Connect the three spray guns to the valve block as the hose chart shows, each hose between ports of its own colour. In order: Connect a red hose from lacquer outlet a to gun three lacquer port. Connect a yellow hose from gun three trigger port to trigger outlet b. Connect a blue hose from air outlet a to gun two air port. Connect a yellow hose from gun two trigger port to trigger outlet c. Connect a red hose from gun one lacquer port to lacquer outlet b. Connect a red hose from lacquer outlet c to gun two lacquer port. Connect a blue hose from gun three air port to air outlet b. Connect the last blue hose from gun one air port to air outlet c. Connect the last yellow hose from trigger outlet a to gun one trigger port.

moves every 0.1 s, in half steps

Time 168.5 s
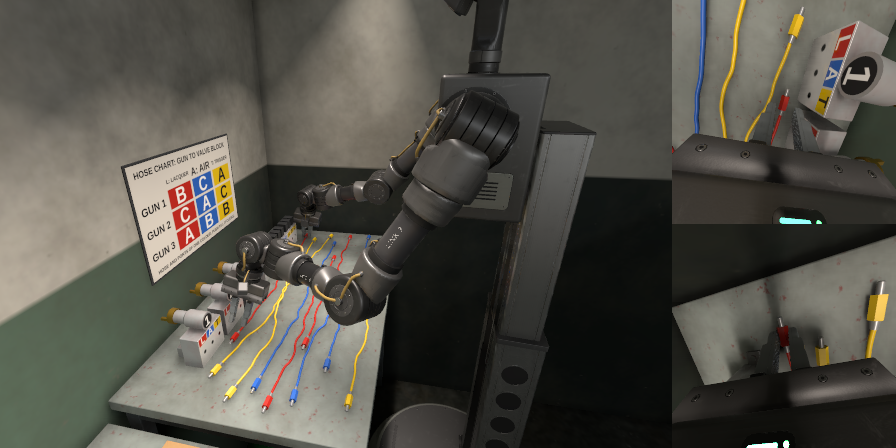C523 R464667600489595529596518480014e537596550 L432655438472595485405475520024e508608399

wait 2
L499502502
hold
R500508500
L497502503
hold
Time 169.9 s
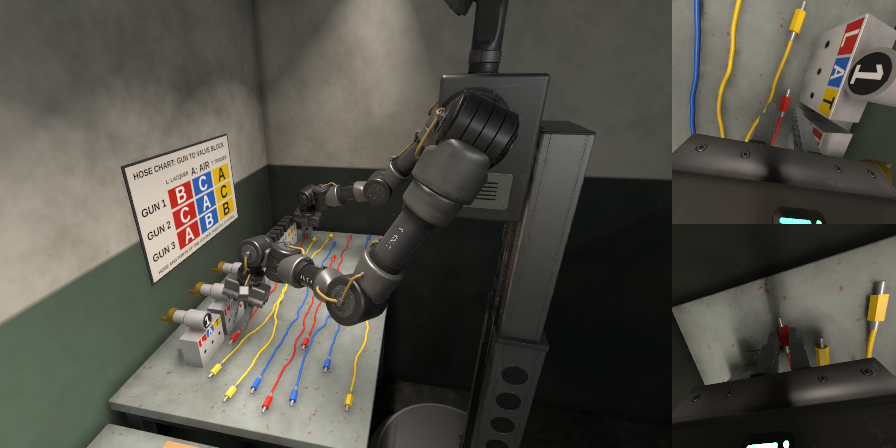C523 R464667600488595529596518480014e537597550 L431658438469594486406472521024e509609399

L480550504502506513500
L484542504502504509500
L491530503503502505500
L495516503
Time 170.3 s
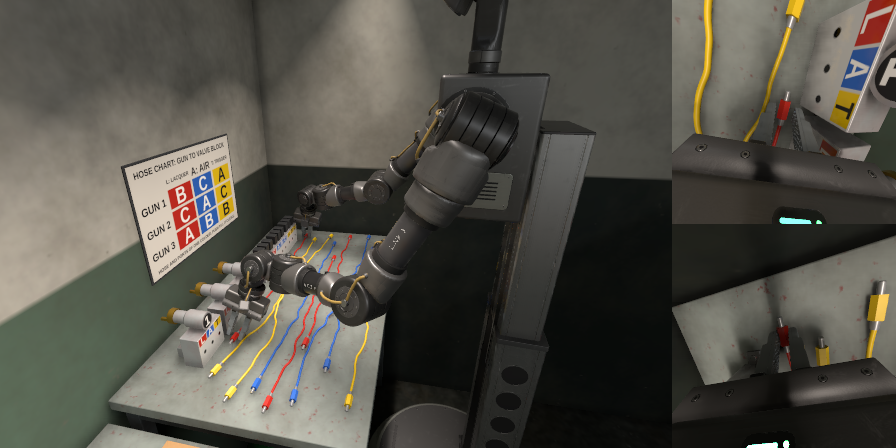C523 R464667600488595529596518480014e537597550 L428666439463592488409466523024e511609401

hold
L498508501500500500476
hold
hold
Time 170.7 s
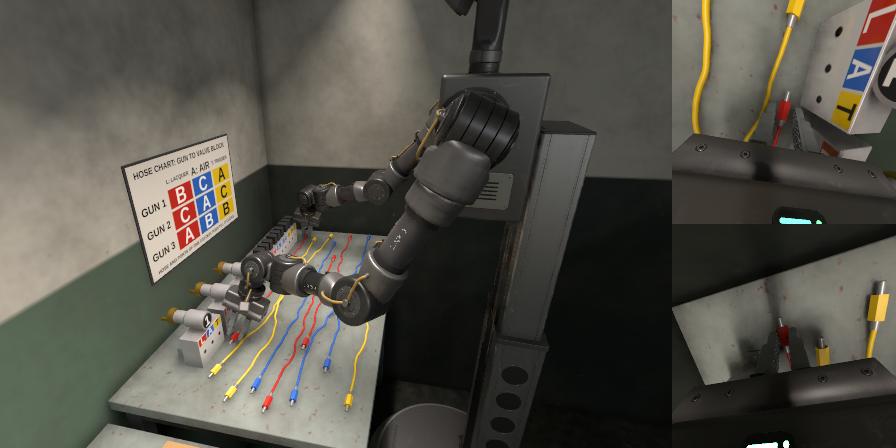C523 R464667600488595529596518480014e537596550 L428667439463592489409466523016e511609401

hold
hold
hold
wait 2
R506490493499494498500 L501498502498506499500
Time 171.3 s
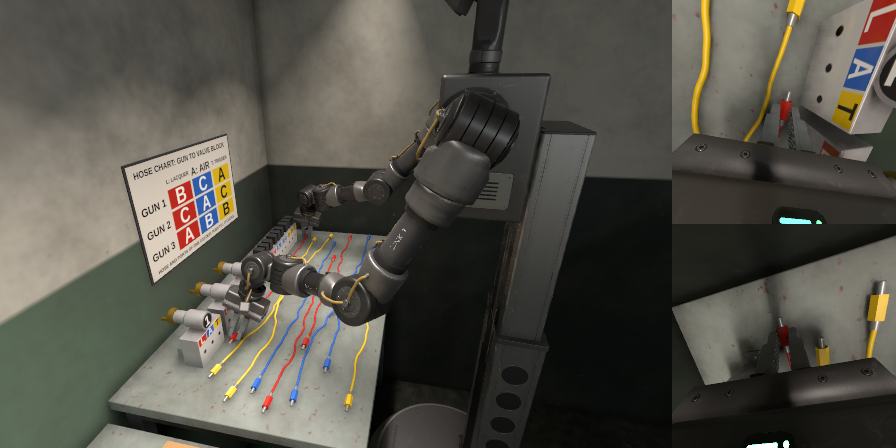C523 R464667600488595529596518480014e537596550 L428667439462592489409465523013e511610401

R511468484499486498500 L505490504497516497500
R515438471498470499500 L510476507493530496500
R521422452497458497500 L517462507491542495500
R509438421497450497500 L524450509490548493500
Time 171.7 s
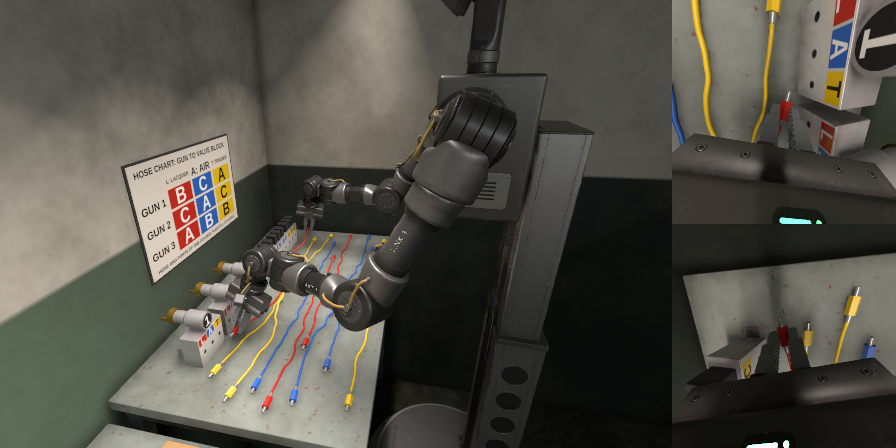C523 R467654592484596525599516502014e546603548 L431661441463592493417470546013e512610398

R490468393499448498500 L525446514490548493500
R478492379499448498500 L524456530490548493500
R472500377499448498500 L525468549490550493500
R473502379501448498500 L524482566490550493500
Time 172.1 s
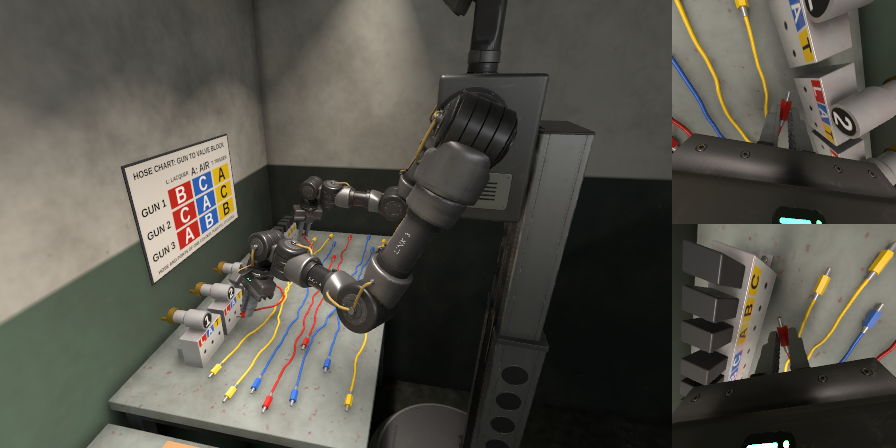C523 R463652571478596518593515534013e550608539 L435653446465594498434477571013e514611398

R475500380502448499500 L523492571488550492500
R476500376503448497500 L522500573490550493500
R474500376505448497500 L521502571490548493500
R473502375507448498500 L521502571490548493500
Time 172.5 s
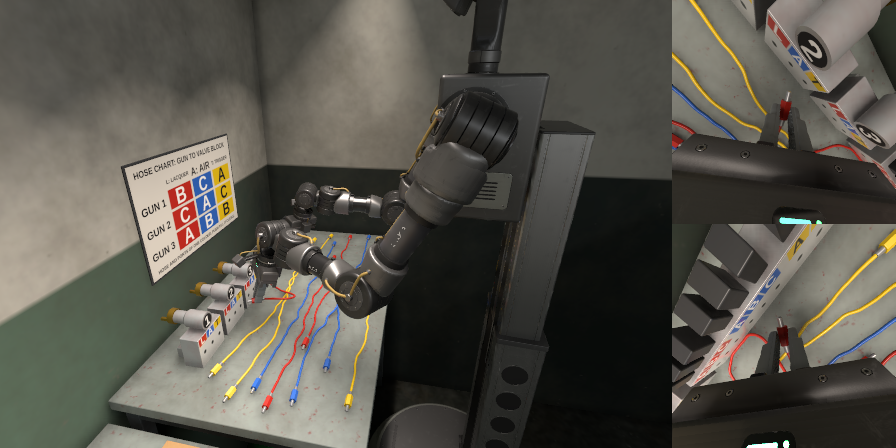C523 R457652542474596511571511570013e549610531 L440652463470595502466488593013e513610407

R474502377507448498500 L517502568490548493500
R474500377507448496500 L505510560492550493500
R472502383507450496500 L491518545492550493500
R463516408508450494500 L481524528490550493500e464470529
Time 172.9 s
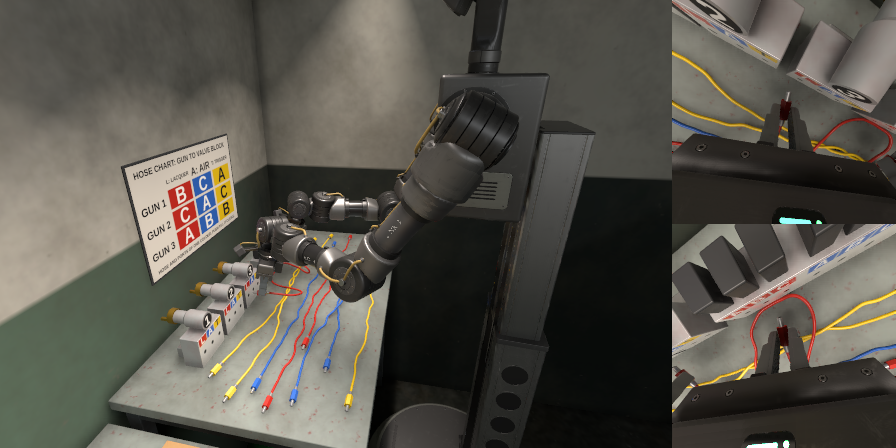C523 R452653518473596508541504591013e544608524 L441655474476597504501496600013e510606417

R454530436508452494500 L477526514490546493500
R459534469505466497500e454470499 L480520503495530494500
R473530494502484499500 L489516501499514498500
R490516505
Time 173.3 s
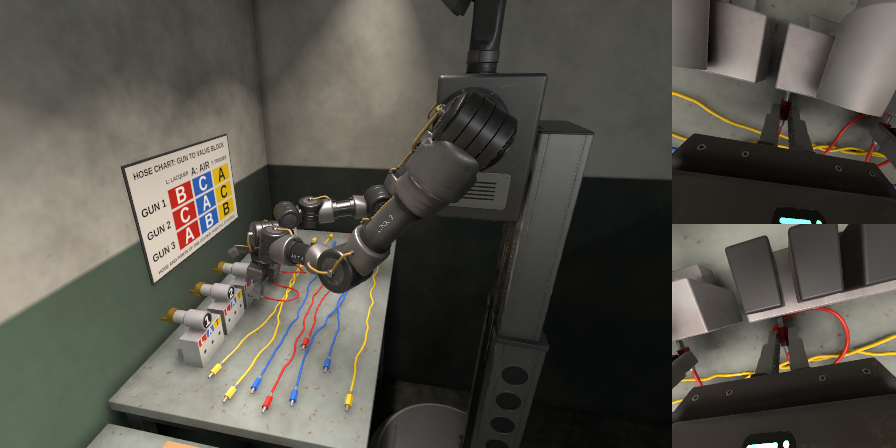C523 R444660512475597506521499598013e535602522 L437659475480598505520499598013e504601419

R499504504
hold
hold
L498502499
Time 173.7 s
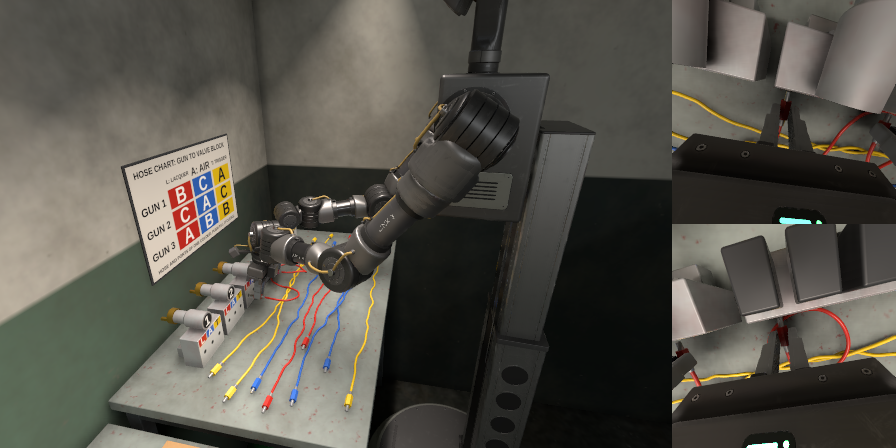C523 R444660512475597506522500598013e534601522 L437659475480598505520499598013e504601419

hold
R502500501
R504498499
R504498499
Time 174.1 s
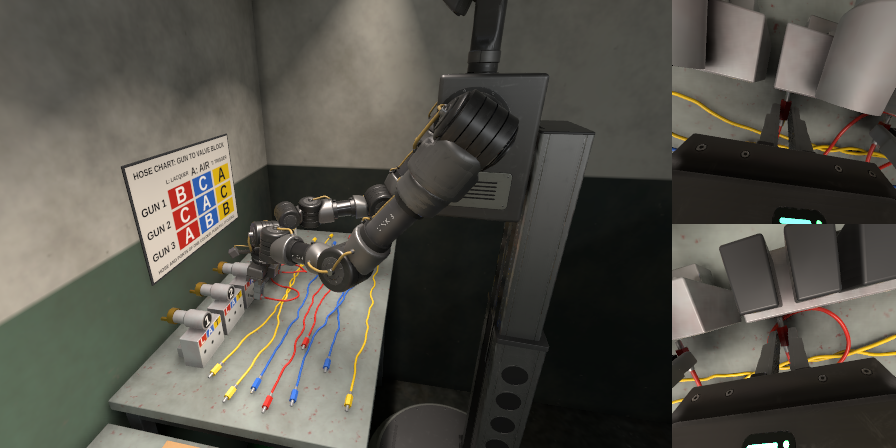C523 R445659512475597506522500598013e535602522 L437659475480598505520500598013e504601419

hold
hold
R496500501 L496500501
R489500503 L489500501
R482500503499502502500 L485498502
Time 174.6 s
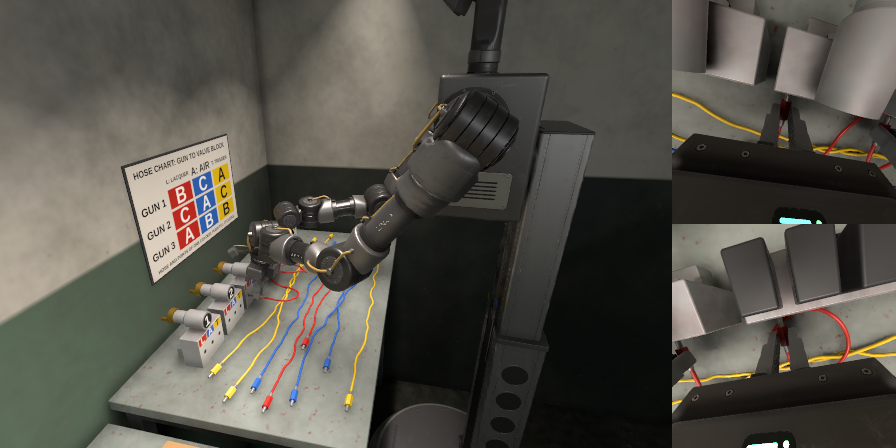C523 R444659513475597506522500598013e534601522 L436659475480598505520500598013e503600420

R480500504 L480500503
R475500505 L475500505
R471502508500500500500 L471502506
R469502507 L469502507
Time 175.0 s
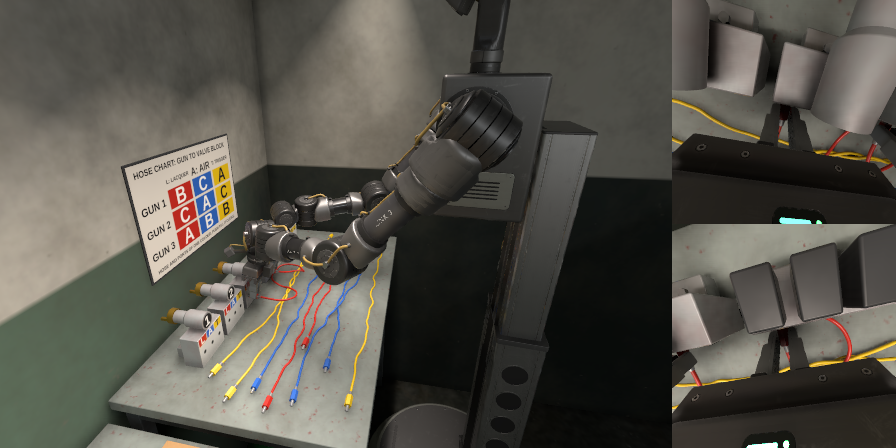C523 R442659513475597506522500597013e530598522 L434659475480598504520500598013e500597422

R466502509 L464502508
R471502508 L471502506
hold
R482504505 L482502505
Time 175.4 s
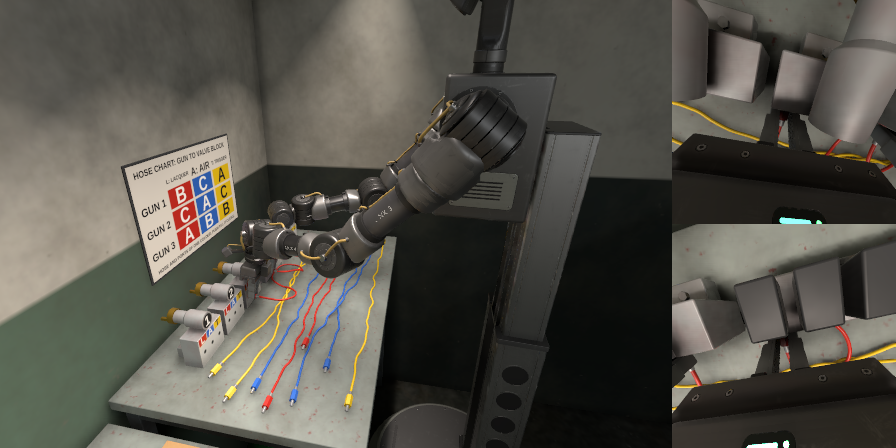C523 R441659513477597506522500598013e527595521 L433659476482598504520500598013e498595423

R491504503 L491502502
R493504504 L493502502
hold
hold
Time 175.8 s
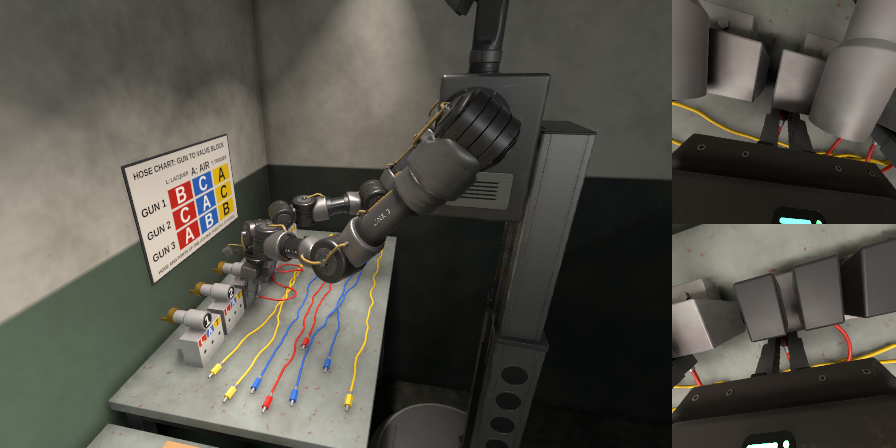C523 R441659513475597506522500597013e529598522 L433659476481598504520500598013e499597422

hold
R497502503 L496502501
R501502502 L500502500
L502502499
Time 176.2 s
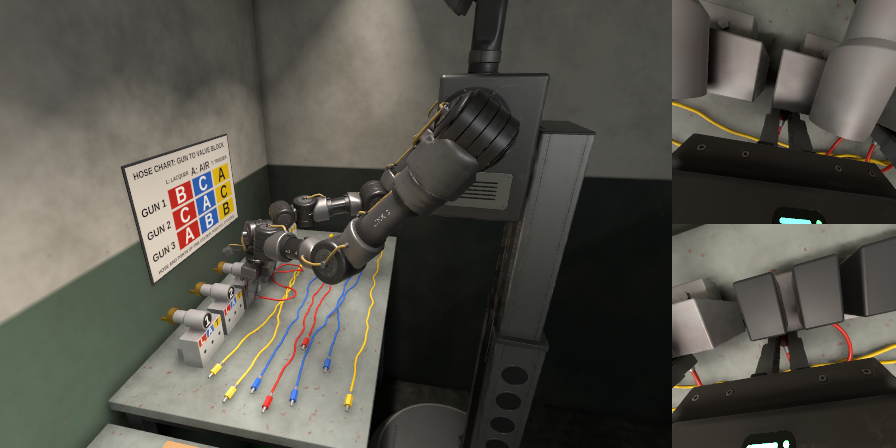C523 R441659513475597506522500598013e531598522 L433659476480598504520500598013e500598421

hold
hold
R499502502500500500511 L500502500498500499511
hold
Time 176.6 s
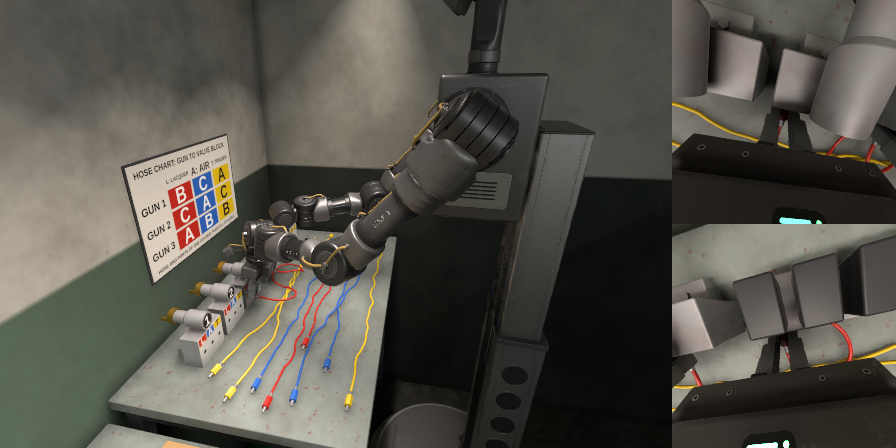C523 R441659513474596506522500598013e531599522 L433659476480598505520500598015e500598421

hold
hold
hold
hold
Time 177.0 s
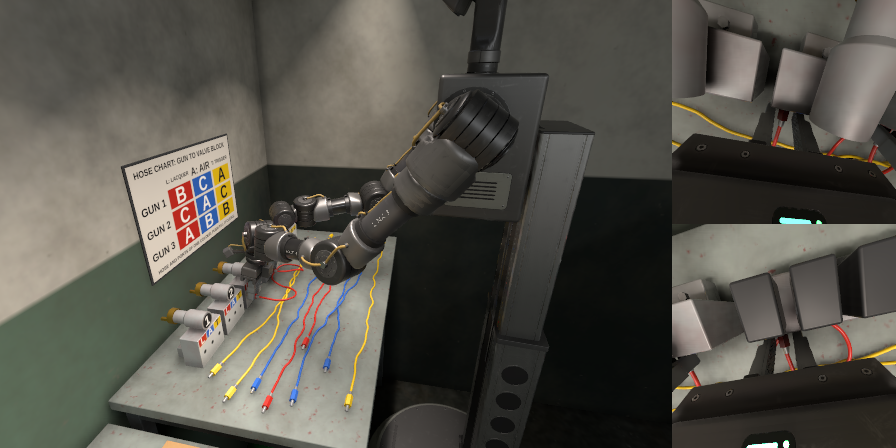C523 R440659513474597506522500597024e531598522 L433659476480598504520500598024e500598421

R500500500
hold
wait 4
R501498498 L501498498
hold
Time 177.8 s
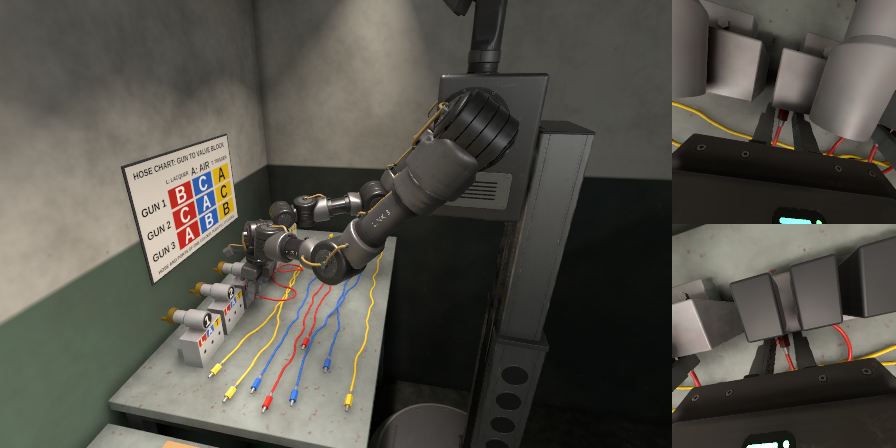C523 R440659513474596506522500598024e531598522 L433659476480598504520500598024e500598421

hold
hold
R508478500500506500500 L507480498500494500500
R517460505500516500500 L514462488500486500500
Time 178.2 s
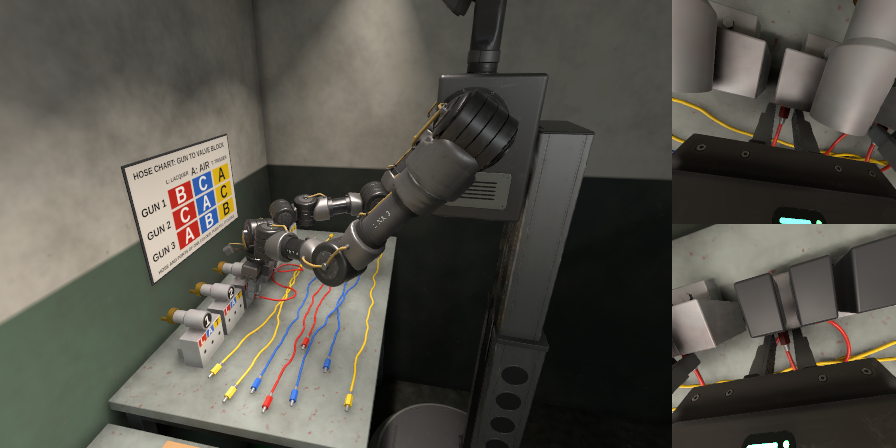C523 R441656513474596506525500597024e531599522 L434656475480598504517500599024e501598421

R537460538502536501500 L519460451499468502500
R555472575502556501500 L519474410497450503500
R566488601502566501500 L515490379496442505500
R567498612502568501500 L514500370497440503500
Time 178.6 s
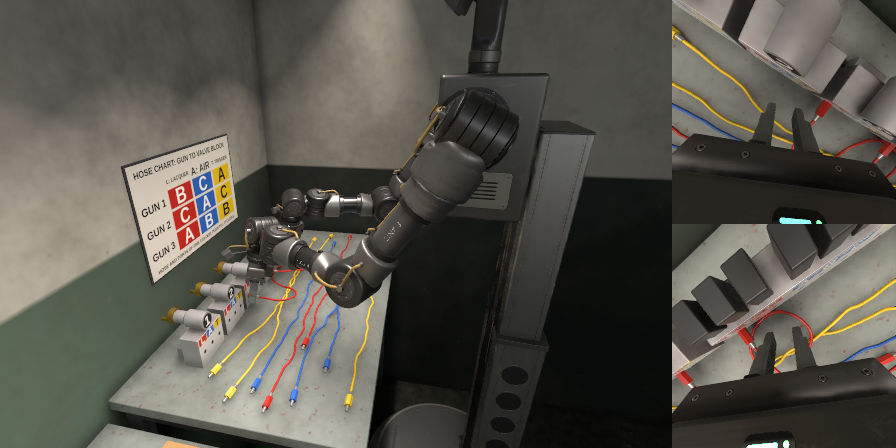C523 R452651529478596516559500580024e540605528 L437652457477597495484501599024e508606412

R567504618502568501500 L513504366497440503500
R565504619502568501500 L511504365497440503500
R557506623504568501500 L507506364496440505500
R546506626504568501500 L503508365497440503500
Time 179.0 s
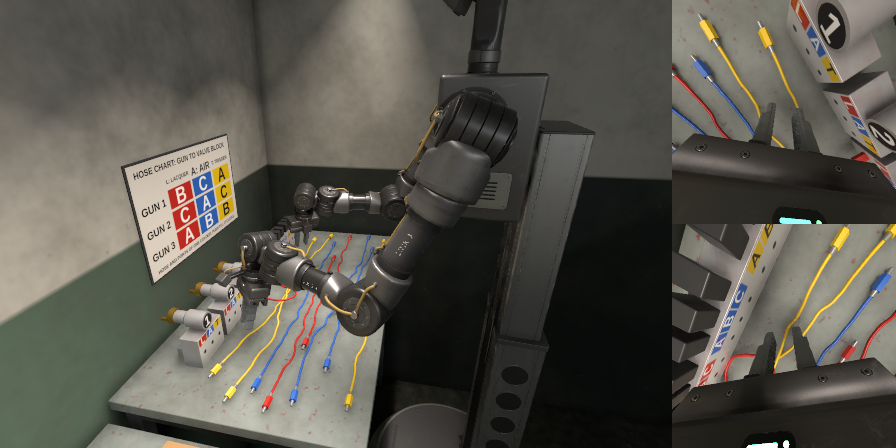C523 R465652554488596526590500543024e548608539 L439652429479596484444501583024e514611396

R536508632502568501500 L498510366497440503500
R528510629502566501500 L495510369495442503500
R526510623502566499500 L495510375494440505500
R524508609502564499500 L497510391497442503500
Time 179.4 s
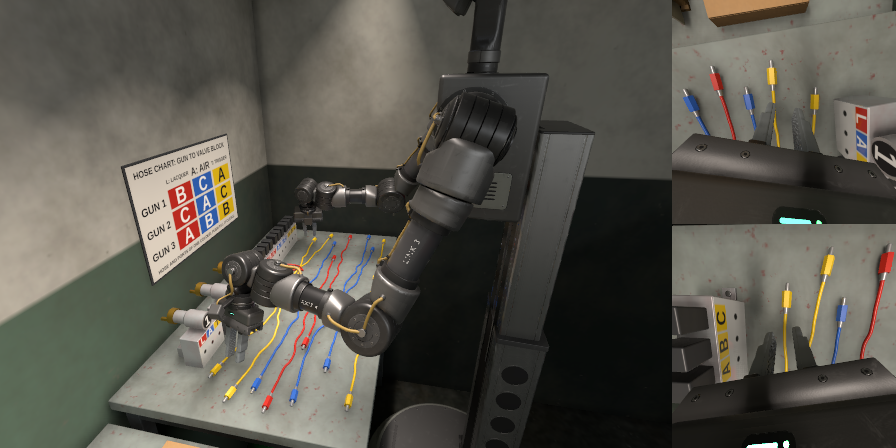C523 R471655579502595530600499497024e547604548 L438655403485596475415501552024e515611383

R517504582504552501500 L498506416497454503500
R513502556504538501500 L500502446497466503500
R507502525502520501500 L500500473498482501500
L500500492
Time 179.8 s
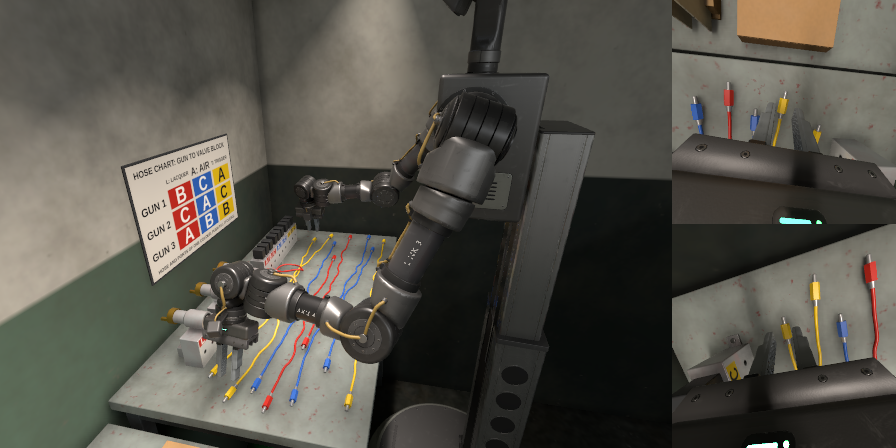C523 R473655589508595530596500473024e543600552 L438655393490595471406500533024e515610378

L500500500500500500500
hold
R500502500 L500502500
R501514498 L499516502
R499530498500498500500 L498532501
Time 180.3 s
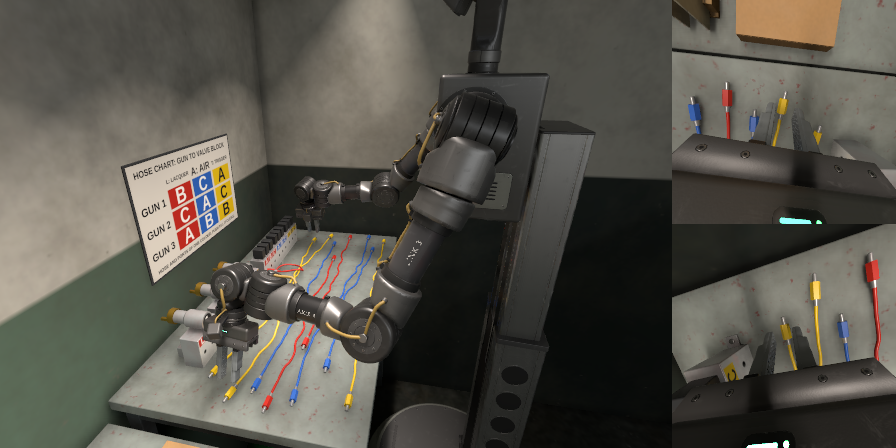C523 R473657589508595530596500474024e543600552 L438657393490595471406500533024e515610378

R499548498 L498546499
R501554498500498500500 L500552500
R501546498 L502546501
R501530498 L502532501
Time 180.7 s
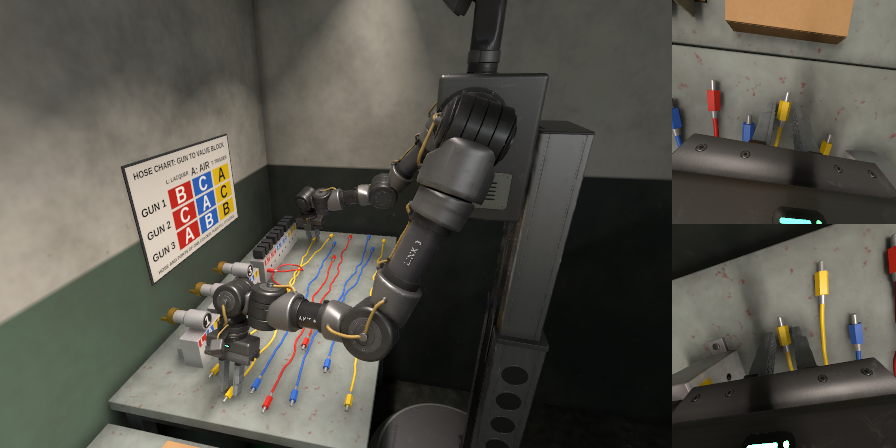C523 R473667589508595530597500475024e541600549 L438667393490595471406500534024e515611380

R500514500 L500516500
hold
L500502500500498500500
R499502502500500500476 L500502500500498500476
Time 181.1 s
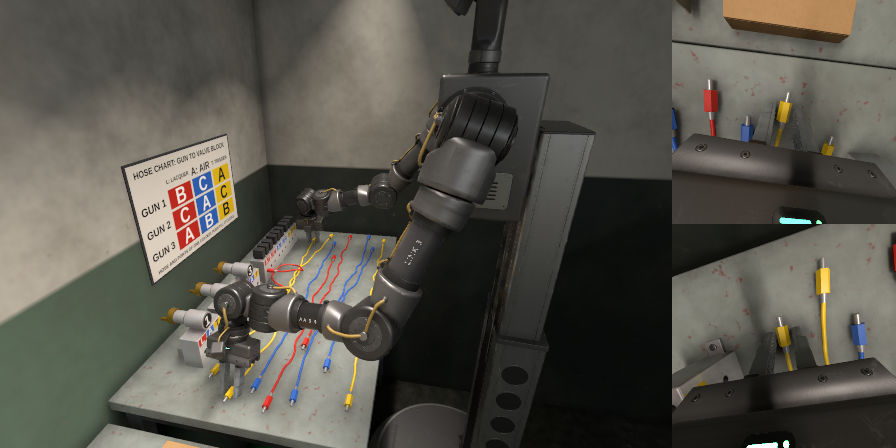C523 R473668589508595530597500475024e540600548 L438668393490595471406500533024e515611380

hold
hold
hold
hold
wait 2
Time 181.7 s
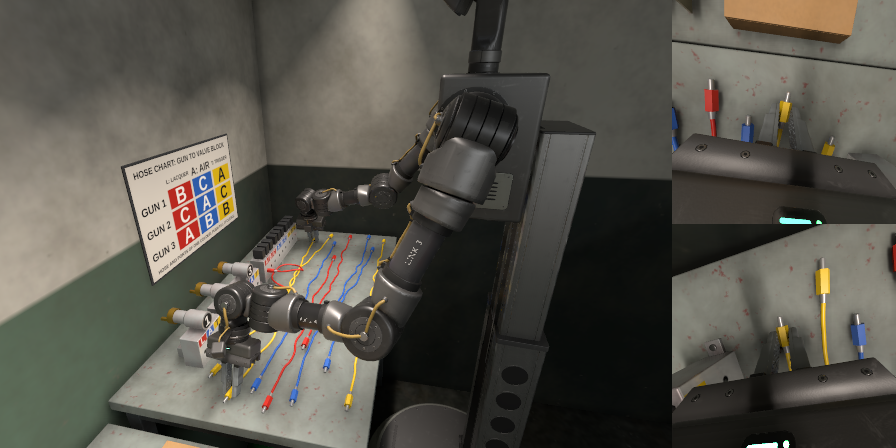C523 R473668589508595530597500475015e540600548 L438668393490595471406500533015e515611380

hold
R498498499500492500500 L498482506500506500500
R496490499500484500500 L499458516500514500500
R497482497500470500500 L503428532500528500500
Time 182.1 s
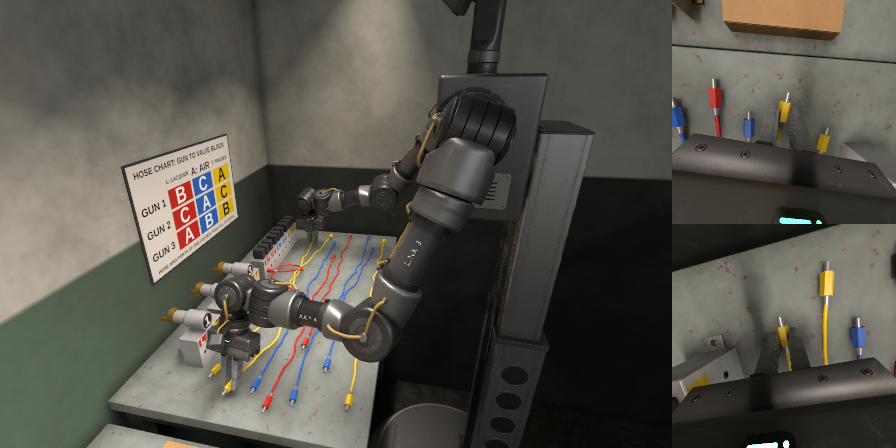C523 R473667589505595531598500482015e542600548 L438662395488595472408500539015e516611380

R497476495500456500500 L507416552500540500500
R498470493500448500500 L512438585500546500500
R495466490500446500500 L514474615501548498500
R491462489500446500500 L513496631501548498500
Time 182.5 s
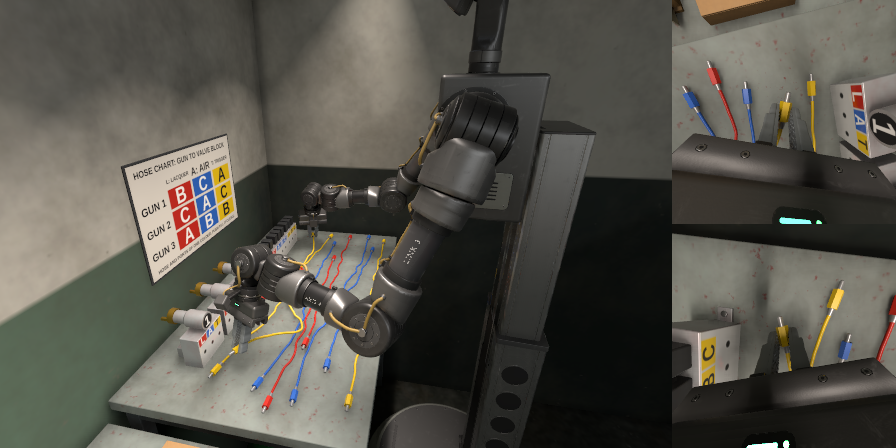C523 R472660587494595531598500519015e549604550 L440652414479595477426500567015e516611383

R489458486500446500500 L509500636500548500500
R488460478498448499500 L510500634500548500500
R484466468498448499500 L514500634502548501500
R479480458500448500500 L514498634502548499500
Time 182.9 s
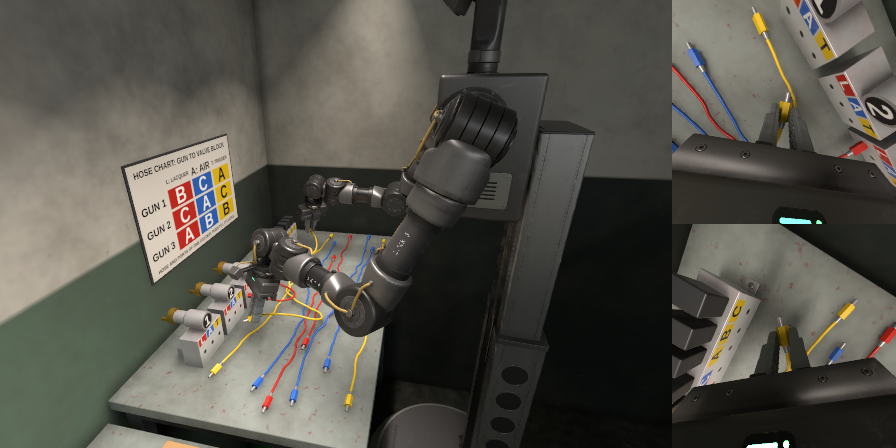C523 R469652582483595526584500554015e553607548 L443652442473595485452500588015e513611395

R477496458500448500500 L513498631502548499500
R473510463500446500500 L512500635502548499500
R471520477500446500500 L513500633502548501500
R472524490500448500500e484492499 L513498633500548500500
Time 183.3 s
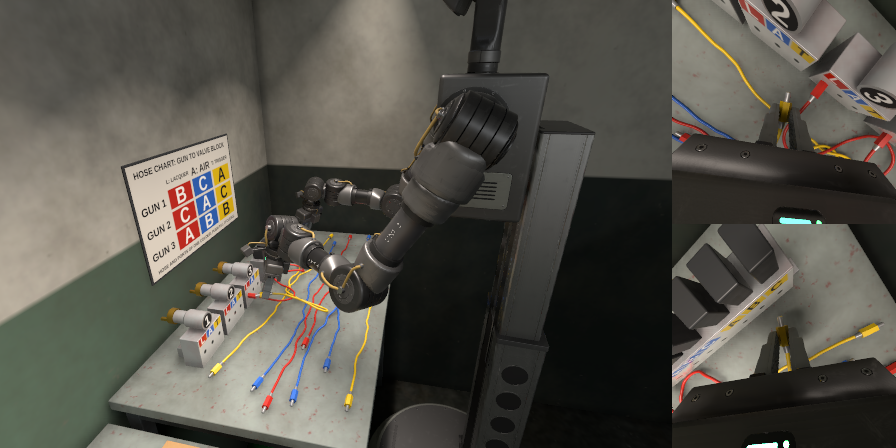C523 R463655575475595518557500582015e552608544 L445652469470595495485500599015e510608409

R477524499500448500500e481488509 L511502631500548500500e478468575
R482520505499446502500e481486513 L496516611502548501500e470462564
R487516502498450501500 L481532584502546499500
R491512502500466500500 L474538546502532499500
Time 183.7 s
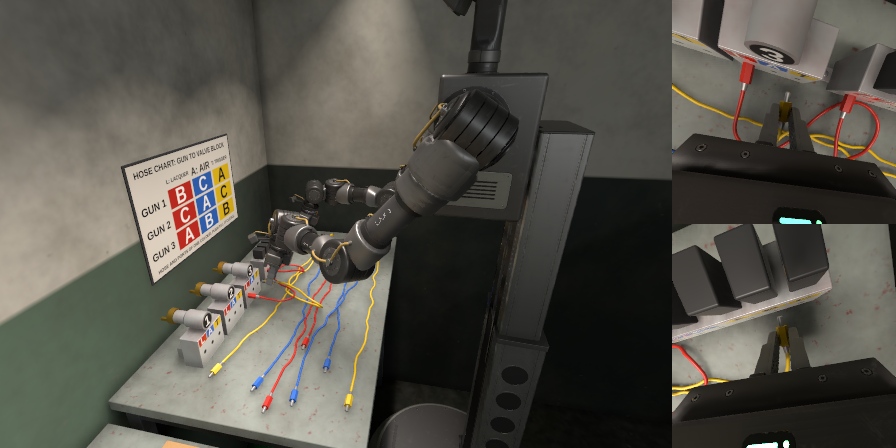C523 R460659576470595509528500596015e548605546 L444655489470595504515501599015e504600423

R494508500500484500500 L476534518502514501500
L485522500
hold
L501500498
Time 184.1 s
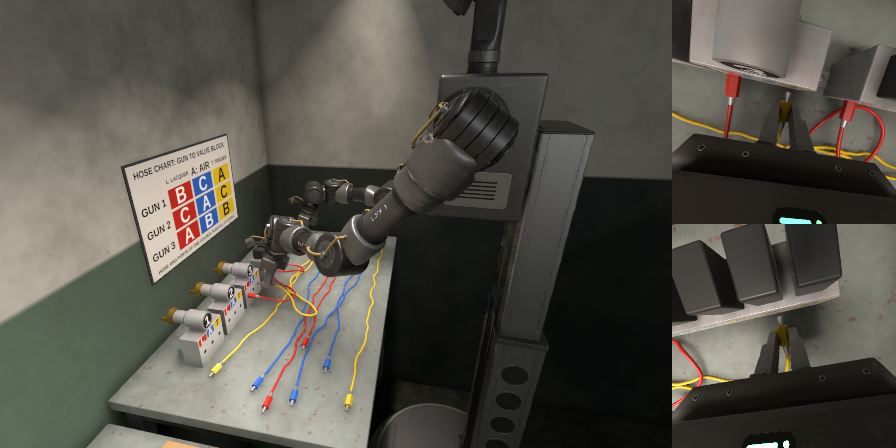C523 R459660576469595506521500598015e547604547 L441660491470595507521500598015e502597426

hold
hold
hold
hold
hold
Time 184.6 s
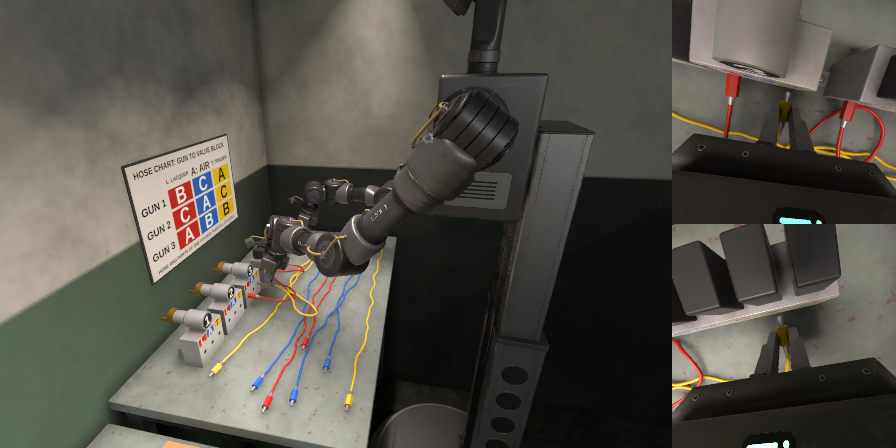C523 R459660576469595507521500598015e547604547 L441660491470595506521500598015e502597425

hold
hold
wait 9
R496500501 L496500501
R491502502500498500500 L491500503
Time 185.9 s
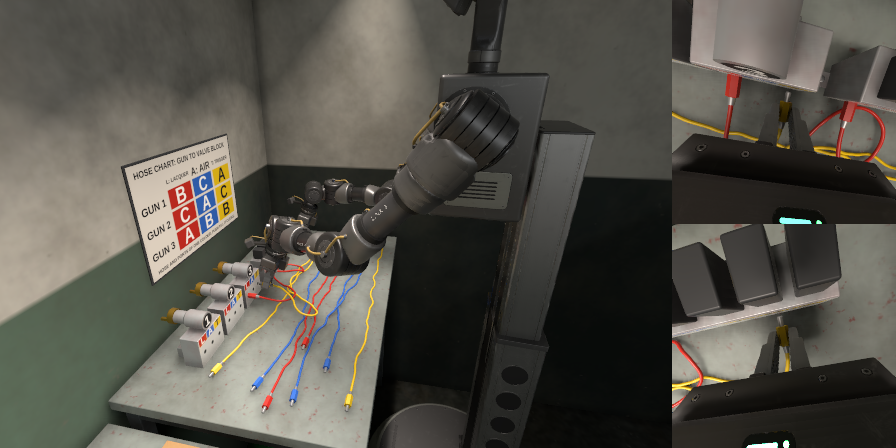C523 R459660576469595507521500598015e547604547 L441660491470595506521500598015e501597426

R484500504 L484498506
R482500505 L480498504
R480500504 L478498504
R475500505 L474500505
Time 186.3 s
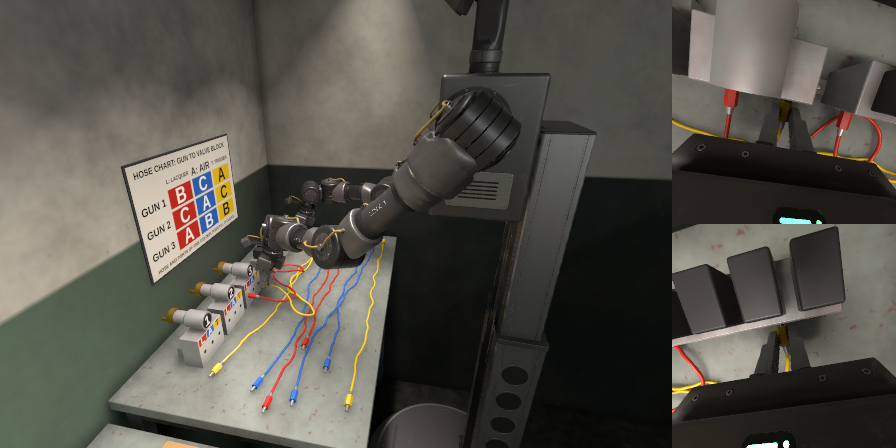C523 R456660577470595506520500598015e544602549 L438660492471595506521500598015e499594428

R471500506 L471500506
R465500506 L467500507
R467500507 L469500505501500502500
L475500505
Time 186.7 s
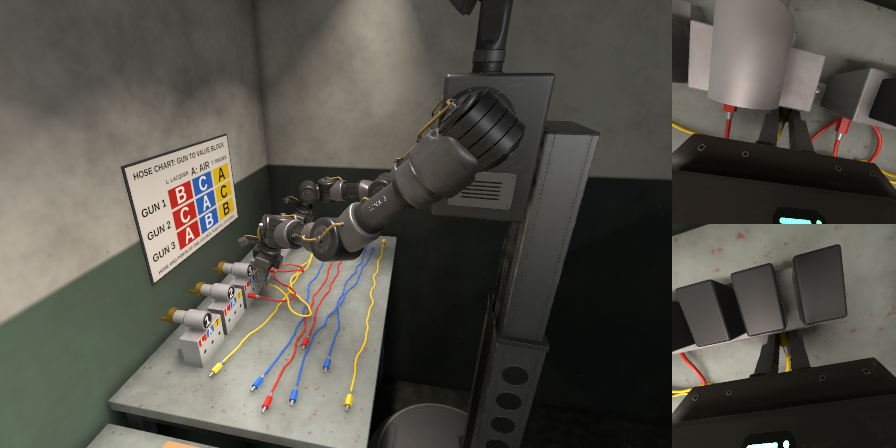C523 R455660577471596506521500598015e540599550 L436660492472596506522501598015e497591431

R483500501 L484500504
R494500500 L494500500
R501500498 L501500498
R505500497 L505500497
